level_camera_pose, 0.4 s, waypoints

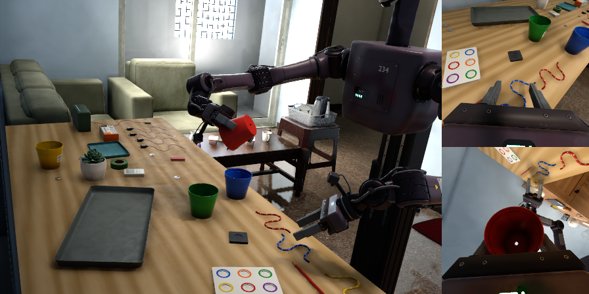R 87 351 1136, 59 10 -80, 64 55 54, 78. L 252 538 946, -74 64 22, 28 -1 96, 60. Base. Camera 607, 3 33 94, 100 -9 0
R522588534559510420564555554078 L563635487426564522528499596060 B500500500

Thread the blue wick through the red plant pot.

R523586528560490420574546549075 L563636487426564522528500596060
